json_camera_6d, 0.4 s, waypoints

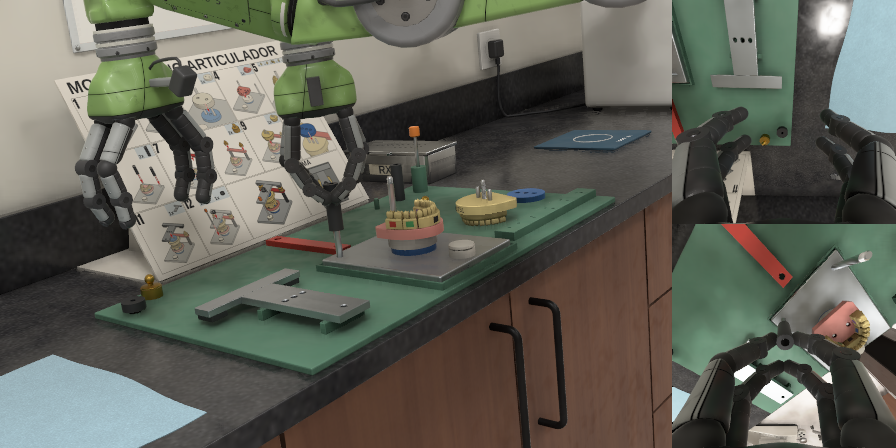R -7 -39 1029, 15 96 21, 99 -16 1, 13, tips 18 -13 146, 18 16 147, -18 5 146, -18 -6 146. L -188 -24 919, 13 96 25, -66 27 -70, 80, tips 18 48 147, 18 -48 147, -18 -48 147, -18 48 146. Base. Camera 327, -13 -96 -25
{"right": {"position": [-0.007, -0.039, 1.029], "rotation": [-0.047, -0.209, 0.977, 0.987, -0.160, 0.013], "gripper": 0.013, "thumb": [0.018, -0.013, 0.146], "index": [0.018, 0.016, 0.147], "middle": [-0.018, 0.005, 0.146], "ring": [-0.018, -0.006, 0.146]}, "left": {"position": [-0.188, -0.024, 0.919], "rotation": [0.739, 0.078, -0.669, -0.662, 0.271, -0.699], "gripper": 0.080, "thumb": [0.018, 0.048, 0.147], "index": [0.018, -0.048, 0.147], "middle": [-0.018, -0.048, 0.147], "ring": [-0.018, 0.048, 0.146]}, "base": [0.000, 0.000, 0.000]}

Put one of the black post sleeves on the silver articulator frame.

{"right": {"position": [-0.004, -0.010, 1.037], "rotation": [-0.047, -0.209, 0.977, 0.988, -0.156, 0.014], "gripper": 0.000, "thumb": [0.018, -0.003, 0.142], "index": [0.018, 0.001, 0.141], "middle": [-0.018, -0.006, 0.141], "ring": [-0.018, 0.005, 0.140]}, "left": {"position": [-0.188, -0.024, 0.919], "rotation": [0.739, 0.078, -0.669, -0.662, 0.271, -0.699], "gripper": 0.081, "thumb": [0.018, 0.047, 0.146], "index": [0.018, -0.049, 0.147], "middle": [-0.018, -0.048, 0.147], "ring": [-0.018, 0.048, 0.146]}, "base": [0.000, 0.000, 0.000]}
